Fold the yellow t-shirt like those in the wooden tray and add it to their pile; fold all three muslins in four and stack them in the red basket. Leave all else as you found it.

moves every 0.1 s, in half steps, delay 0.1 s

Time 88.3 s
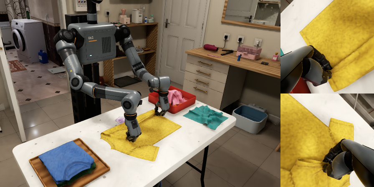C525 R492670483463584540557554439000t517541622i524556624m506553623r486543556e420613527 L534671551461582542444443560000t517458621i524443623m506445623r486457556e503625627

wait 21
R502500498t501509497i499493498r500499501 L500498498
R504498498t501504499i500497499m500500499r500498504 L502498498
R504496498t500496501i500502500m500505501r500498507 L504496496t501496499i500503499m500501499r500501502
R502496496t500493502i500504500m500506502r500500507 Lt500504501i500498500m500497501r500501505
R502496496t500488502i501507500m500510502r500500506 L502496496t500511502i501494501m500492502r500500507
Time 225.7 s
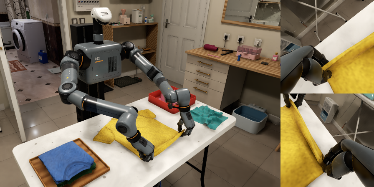C525 R511671445492598520595514471002t518539622i525558624m506557624r487540562e416611488 L564671496477594525436466568000t518457621i525441624m506445623r487458559e531620586

R504498496t500493501i500505500m500505500r500499503 L504500496496500496500t500512502i501493501m500492501r500501505
R504500496496502500500t500498500i500503500 L504498496t500505501i500497501m500496501r500500504
R506500494t500496500i500505500m500505500 L504498496496500498500t500506500i500495500m500495500
R506500494498502498500t500497500 L506498492496500496500
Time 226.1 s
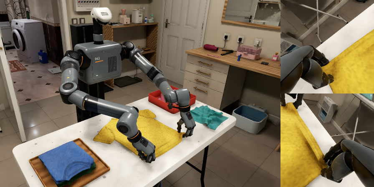C525 R512671444492598518594513469018t517530624i525564624m506564624r487540566e417611489 L565671495479595523435469569018t517470624i525436625m506436624r487459566e531620587

R508498492494504498500 L508502492494500494500t500503500m500497500
R510500490490506498500 L508500488490500492500
R514500486488506496500 L514502486490500490500
R518502482488506496500 L518500480490500490500
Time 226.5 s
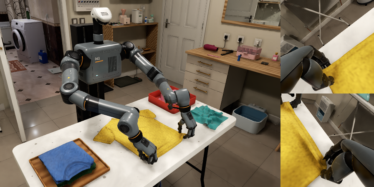C525 R514671442494599514593511466024t517527623i525567624m506567624r487540567e418611489 L567671493483597518434475571024t517474623i525433624m506433624r487459567e531621588

R518504480488506498500 L518502478490500490500
R518502482488506498500 L518502480488500490500
R516500484488506496500 L516502484488500490500
R512498488490506496500t500499500i500501500m500501500 L514498488490500492500t500501500i500499500m500499500
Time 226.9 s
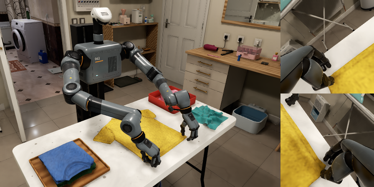C525 R518672438496600506592506461024t517527624i525567624m506567624r487540567e421611490 L571671488490599511432485572024t517474624i525433624m506433624r487459567e530621586

R508490492492504496500e494494498 L510488490490500492500
R504480494492502494500t500498500i500502500m500502500e486490492 L510478494490500492500t500502500i500498500m500498500
R502468496492500492500 L508470500490500492500m500499500
R498464498494498494500t500498500i500502500 L506464502492502492500i500498500m500499500
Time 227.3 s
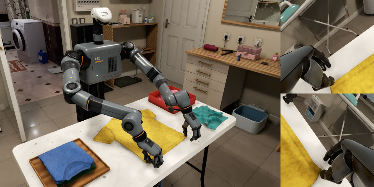C525 R520670436500600500591500458026t516526623i525568624m506568624r487540567e420610489 L574669486497600504432495573026t517475624i525432624m506432624r487459567e531622588

R498466500496490496500 L504468504494514494500t500501500m500499500
R496474502498480500500t500498500m500501500 L502474504498526498500t500502500e520492522
R496478506498474500500 L500478508500530498500i500499500m500499500e522490522
R492476508500474500500t500498500i500501500m500502500 L496476510498532498500i500499500m500498500e522492524
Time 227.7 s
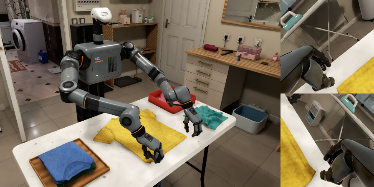C525 R520663436503600496594496465029t516524623i526570624m506570624r487540567e417608488 L575663486501600500439501579029t517476623i526430624m506430624r487459567e535622593

R488476512500474502500 L492478514498534500500i500499500
R486478516500474502500t500498500i500502500 L492480518500532500500t500501500i500499500
R484482518500474502500 L490482520500532500500i500499500
R480484520500474500500m500501500 L486484522498532500500t500502500i500498500m500499500
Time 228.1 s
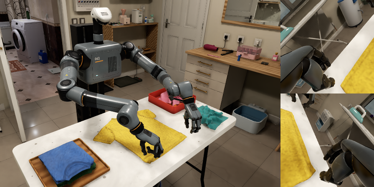C525 R517658438503600496599496484033t516523623i526571625m506571624r487540567e415606487 L574658489502600499460502592032t517477623i526429624m506429625r487459567e539620598

R478486524500474500500i500501500 L482484526498532498500
R476488524500476502500 L482488526500530498500i500499500
R486494516500484502500 L488492516500520500500
hold
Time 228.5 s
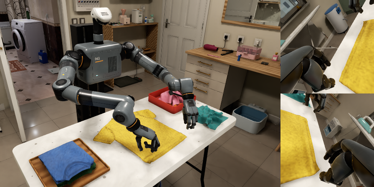C525 R513655443503600496600497503035t516522623i526572625m506572624r487540567e410605486 L571655494504600497483504598035t517479623i526427625m506428625r487459567e542621605

R500500500
hold
L494498502
R500500502500494498500 L466492509502504500500
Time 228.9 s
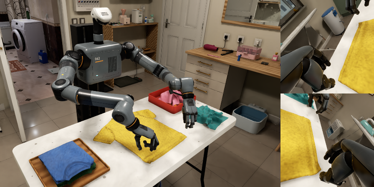C525 R512655443503600496600497506035t516522623i526573625m506572624r487540567e410605486 L570655494503600497486504599035t517479623i526427625m506428625r487459567e542621605

R500502502500488496500i500499500 L436488515502508502500m500499500
R500504502498486496500 L420486515502508502500
R500504502498486496500i500501500 L416486515502508502500t500501500i500499500
R502504502498486494500i500499500m500499500 L414488513502510502500
